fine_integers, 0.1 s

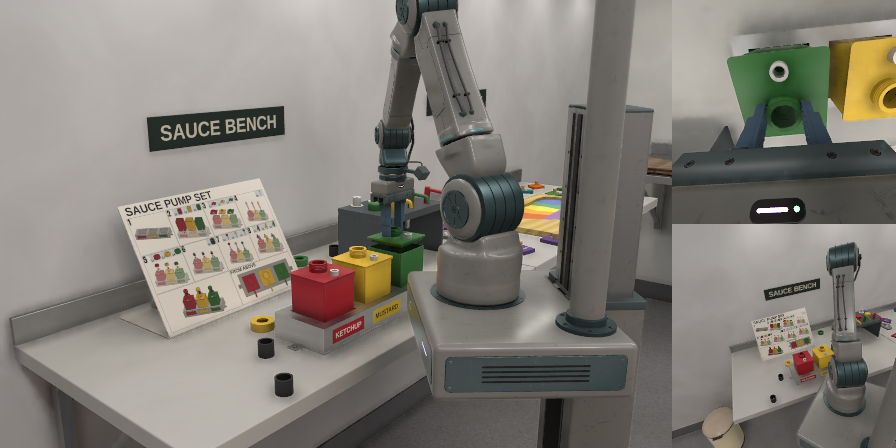R 176 -382 174, 0 3 -100, 66 75 2, 37. Base. Camera 314 1077 564, 0 -97 -25, -100 1 -1
17605,-38230,17365,-11127,-29237,-397,3740,0,0,0

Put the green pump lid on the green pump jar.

17553,-38328,16567,-11116,-29079,-871,3139,-3,0,3
